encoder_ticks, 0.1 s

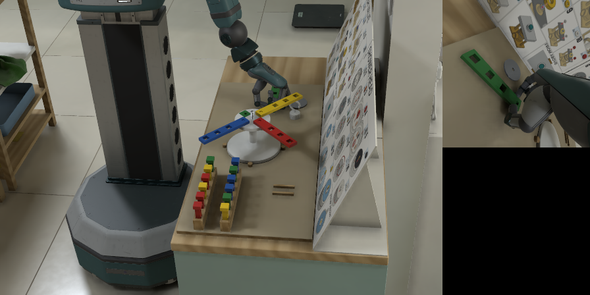R joints -67 61 102 -19 -23, 284 521 11, 23 -6 -97, 8 100 -5, 9, tips 18 29 107, 19 64 108, 7 44 65. Torso joints 734. Base. Camera 1878 708 1061, -79 -17 -59, -16 99 -6
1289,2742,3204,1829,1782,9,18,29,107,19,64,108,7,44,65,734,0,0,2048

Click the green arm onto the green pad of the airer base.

1288,2722,3215,1837,1782,0,18,35,104,19,57,104,7,45,63,734,0,0,2048
